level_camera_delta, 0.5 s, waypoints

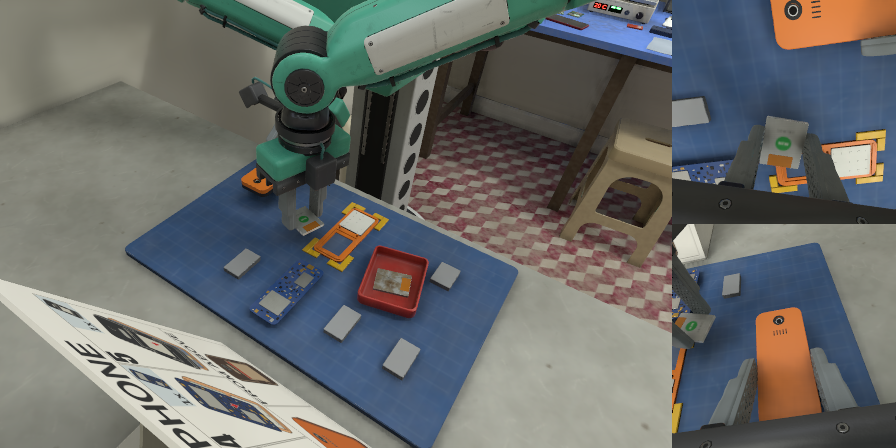R -60 414 589, -45 58 -68, -83 1 56, 47. L -21 417 471, -1 100 3, 78 -1 62, 35. Camera 468, 4 68 73, 100 -6 0

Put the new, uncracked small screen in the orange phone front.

R500500500500500500490 L518500494499423499495
